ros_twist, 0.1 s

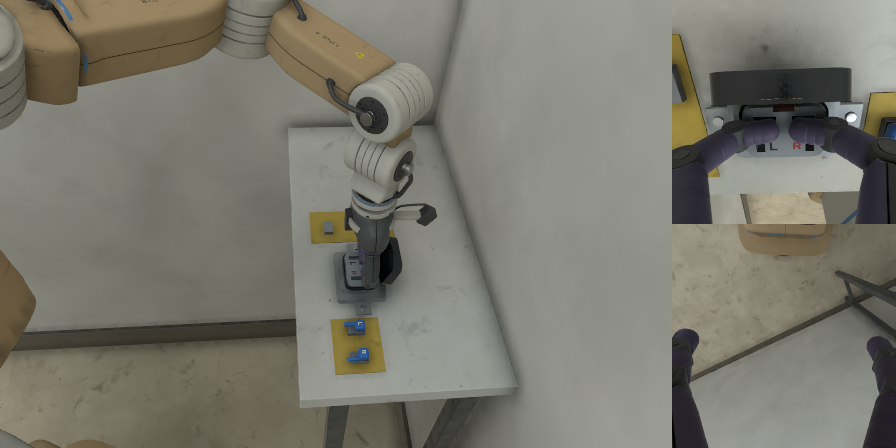R 284 1 330, 0 0 -100, 0 100 0, 126, tips 0 -74 146, 0 74 147. L 320 531 24, 1 1 -100, 51 -86 -1, 6, tips 0 11 129, 0 -11 130. Base. Camera 460 62 688, -25 60 -76, 90 43 5

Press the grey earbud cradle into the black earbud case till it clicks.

right_twist: {linear: {x: 0.000, y: 0.000, z: 0.000}, angular: {x: 0.00, y: 0.00, z: 0.00}}
right_gripper: {position: 0.126}
right_thumb: {thumb_x: 0.000, thumb_y: 0.000, thumb_z: 0.000}
right_index: {index_x: 0.000, index_y: 0.000, index_z: 0.000}
left_twist: {linear: {x: -0.007, y: 0.004, z: -0.040}, angular: {x: 0.00, y: 0.00, z: 0.00}}
left_gripper: {position: 0.000}
left_thumb: {thumb_x: 0.000, thumb_y: 0.000, thumb_z: 0.000}
left_index: {index_x: 0.000, index_y: 0.000, index_z: 0.000}
cmd_vel: {linear: {x: 0.000, y: 0.000}, angular: {z: 0.00}}
